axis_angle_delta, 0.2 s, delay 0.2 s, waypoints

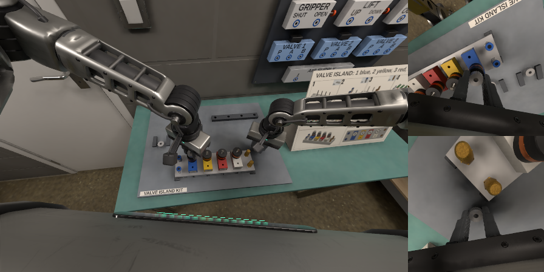R 376 -188 847, 0 0 -100, 36 93 0, 24. L 299 59 933, 0 0 -100, 51 86 0, 25. Base. Head 4 57. Camera 110 5 1332, 54 4 -84, 7 -100 0

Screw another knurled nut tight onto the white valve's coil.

right position: 0.0 0.0 0.0; rotation: -0.03 0.96 0.28 0.3; gripper: 0.1
left position: 0.0 0.0 0.1; rotation: 0.00 0.00 -1.00 29.5; gripper: 0.0
base: 0.0 0.0 0.0
